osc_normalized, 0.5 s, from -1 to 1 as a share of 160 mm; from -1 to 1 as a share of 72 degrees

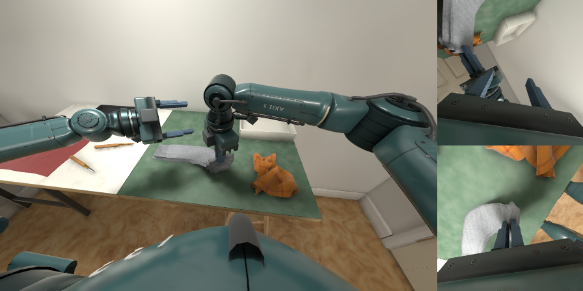R 409 45 831, 1 0 -100, -82 -57 -1, 7. L 449 149 942, 54 -82 -18, 69 32 65, 70. Base. Camera 111 11 1175, 71 9 -70, 13 -99 0

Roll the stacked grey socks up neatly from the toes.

[0.201, -0.237, 0.556, 0.002, -0.002, -0.027, 0.89, -0.052, -0.251, 0.019, -0.232, 0.190, 0.041, -0.27, 0.000, 0.000, 0.000]
